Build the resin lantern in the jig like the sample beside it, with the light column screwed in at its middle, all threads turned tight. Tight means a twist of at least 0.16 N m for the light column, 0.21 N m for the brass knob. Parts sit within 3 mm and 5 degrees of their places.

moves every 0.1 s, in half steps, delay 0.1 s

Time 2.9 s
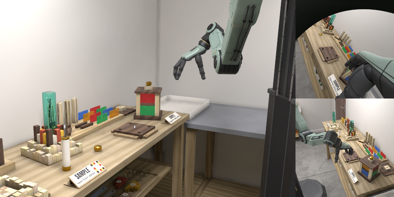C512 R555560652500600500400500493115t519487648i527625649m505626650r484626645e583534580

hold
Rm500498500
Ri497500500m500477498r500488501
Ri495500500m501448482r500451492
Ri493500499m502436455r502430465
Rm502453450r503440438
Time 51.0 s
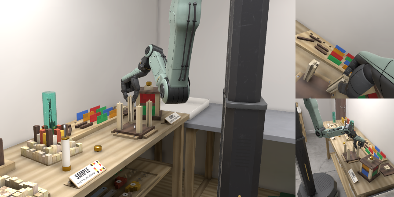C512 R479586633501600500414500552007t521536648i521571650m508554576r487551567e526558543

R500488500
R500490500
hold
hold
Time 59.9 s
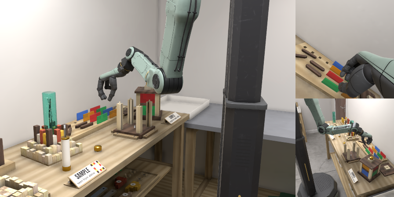C512 R447587636489599506412487545016t519538649i531574650m508574650r487548579e518549546

R476534501503498505500
R482534502
R488536501
R490536500501500504500
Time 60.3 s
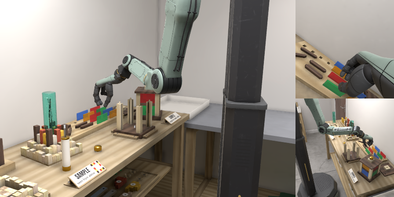C512 R443595636486599507412485544016t519539649i531574650m508574650r487548579e518549546

R492536500
R494532499502500502500
R496526501502498502500
R498520500
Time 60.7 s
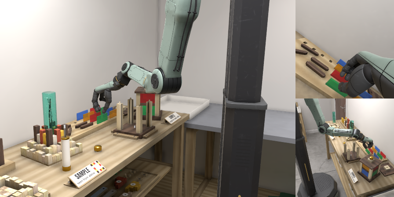C512 R441602636484598508412483544016t519539649i531574650m508574650r487548579e517549546

R500516500
R500516500
R500516498
R500512498
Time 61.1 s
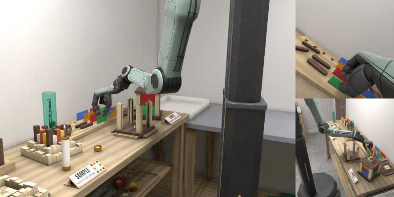C512 R441606637484598508412482543016t519539649i531574650m508574650r487548579e517549547

R500512500
R500512500
R500510500
hold
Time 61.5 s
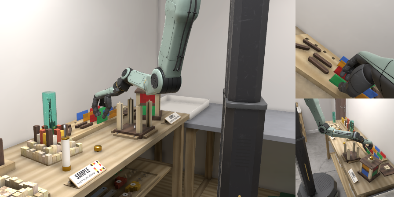C512 R441608636484598508412482543016t519539649i531574650m508574650r487548579e517549547

R500502500
hold
hold
Rt500502500i500498500m500498500
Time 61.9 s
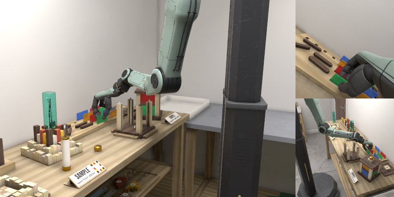C512 R441609636484598508412482543016t519539649i531574650m508574650r487548579e517549547

Rt500505500i500495500m500495500
Ri500495500
Rt500505500i500494500m500495500
Rt500504500i500494500m500495500
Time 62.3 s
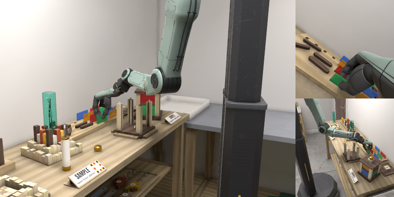C512 R441609636484598508412482543006t520544649i531569650m508569650r487548579e517549547

Rt500505500i500494500m500495500
Rt500502499i500498499m500500499
Rt501509497i499497498m500498498r500500498
Rt502516494i498494497m500495497r500500496
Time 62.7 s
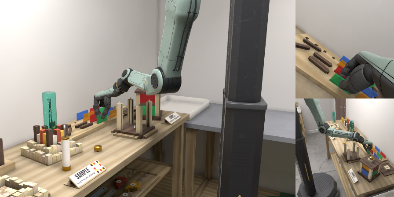C512 R441609636484598508412482543003t520544649i531566650m508567650r487548579e517549547

Rt502518493i498492496m499492496
R500494500i498491497r500500496
R500480500r500500497
R500464500500502500500r500500497
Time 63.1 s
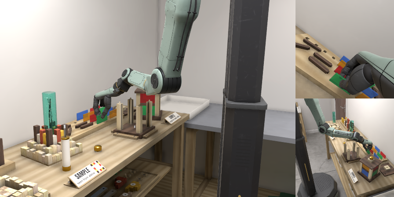C512 R441607636484598508412482543001t519546648i530566650m507566649r487548574e517549547

R500452500500512500500r500501497
R502444498500520500500
R505436497500528500500r500501497
R510434498500534500500
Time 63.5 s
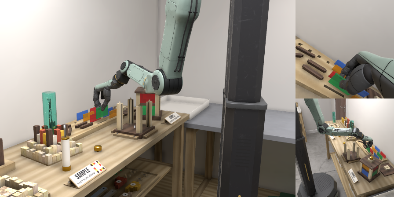C512 R442595636485598510419482556001t519546648i530566650m507566649r487549571e518550542

R514436497500536498500r500501497
R519440496498536498500
R523446495498534498500
R527452494500534498500m500493497r500502499
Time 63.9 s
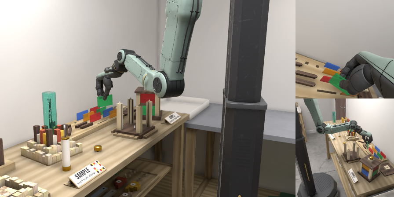C512 R446581636489599513437483576001t519546648i530566650m507566649r487550568e519551538

R531456491500536498500
R537462492500536498500
R541466491500536498500
R545472490498536498500
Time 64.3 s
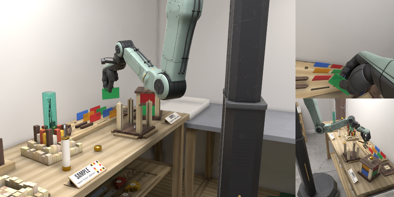C512 R454572634493599515461483591001t519546648i530566650m508566649r487552567e521552534

R545476492498534498500
R545478492500534498500
R547478491500536498500
R549478489498536498500
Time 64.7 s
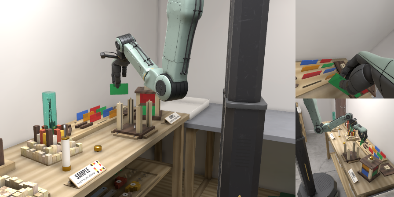C512 R465566632497599516487484598001t519546648i530566650m508566649r487552567e522552532

R549476489497534497500
R551478490497534497500
R553480490498536498500
R555484489498536498500
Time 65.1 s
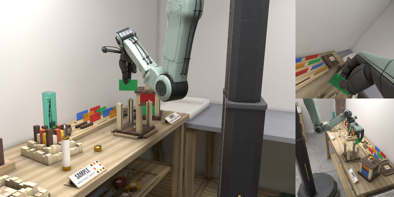C512 R477561629501599515514485598001t519546648i530566650m508566649r487552567e521552532

R555498489498534498500
R551516490497530497500
R535534492497526497500
R518546496498522498500
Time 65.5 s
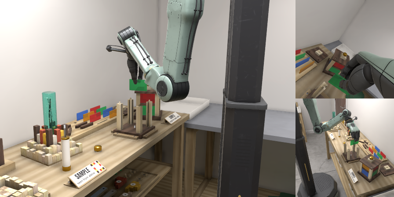C512 R488564627505599513537486592001t519546648i530566650m508566649r487552567e523553530

R506544499
R500532500500504498500
R500516500
hold
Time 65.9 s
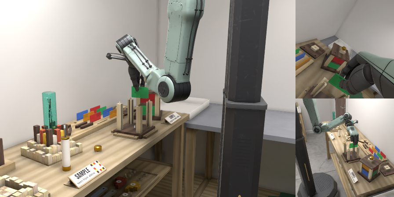C512 R488571627507599512542486589001t519546648i530566650m508566649r487552567e524553529

R500500500
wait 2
R500502498502500502500
R500504498
R500504498504502499500
